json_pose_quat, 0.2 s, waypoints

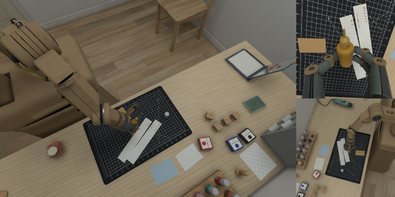R 234 -323 94, 28 -5 -96, 24 -97 11, 24, tips 0 -20 122, 10 19 123, -10 19 123. Camera 227 -491 698, 20 37 -91, 88 -48 -1
{"arm": {"position": [0.234, -0.323, 0.094], "rotation": [0.041, 0.982, 0.126, 0.138], "gripper": 0.024, "thumb": [0.000, -0.020, 0.122], "index": [0.010, 0.019, 0.123], "middle": [-0.010, 0.019, 0.123]}}

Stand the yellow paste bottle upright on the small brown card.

{"arm": {"position": [0.228, -0.289, 0.094], "rotation": [-0.028, 0.939, 0.156, 0.305], "gripper": 0.010, "thumb": [0.000, -0.011, 0.119], "index": [0.010, 0.013, 0.122], "middle": [-0.010, 0.013, 0.122]}}
